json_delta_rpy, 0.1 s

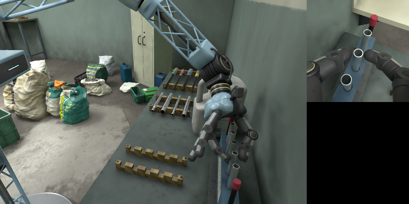R 879 -92 995, 4 -83 -55, -100 -7 4, 20, tips 0 -23 175, 30 102 173, 0 21 177, -30 106 172. Camera 677 -473 1364, -3 87 -49, 100 3 0

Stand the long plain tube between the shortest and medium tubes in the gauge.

{"arm": {"position": {"x": -1.2, "y": 0.8, "z": 8.9}, "rotation": {"roll": 0.0, "pitch": 0.0, "yaw": 0.5}, "grip": 0.16, "thumb": {"thumb_x": 0.0, "thumb_y": -1.0, "thumb_z": 1.1}, "index": {"index_x": 0.0, "index_y": 5.7, "index_z": -4.5}, "ring": {"ring_x": 0.0, "ring_y": 3.4, "ring_z": -3.2}}}
